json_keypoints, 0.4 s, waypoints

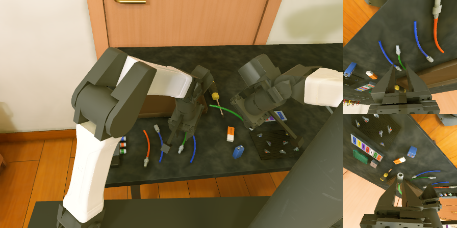R 342 -148 152, 52 8 -85, -55 79 -26, 13. L 367 42 64, 30 -14 -94, 41 91 -1, 29. Camera -144 144 701, 69 -8 -72, -5 -100 6
{"right": {"points": [279.5, -156.7, 254.3, 350.6, -160.7, 156.3, 332.5, -134.5, 147.7]}, "left": {"points": [331.1, 59.2, 176.9, 377.5, 64.3, 63.7, 357.4, 19.7, 64.1]}}

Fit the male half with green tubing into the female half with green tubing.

{"right": {"points": [279.9, -161.0, 259.5, 351.2, -162.7, 161.9, 335.3, -140.8, 154.0]}, "left": {"points": [328.9, 57.2, 172.9, 375.4, 62.4, 59.7, 355.2, 17.7, 60.1]}}
